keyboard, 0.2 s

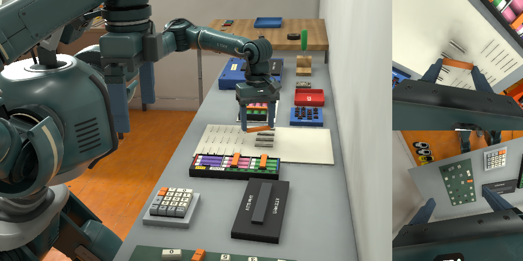R -101 250 680, 0 100 0, 22 0 98, 110. L 150 517 1241, 1 100 0, -98 1 -21, 67. Base. Camera 577, -2 39 92, 100 4 0

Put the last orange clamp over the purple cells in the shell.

L> a30 s29 q14 x10
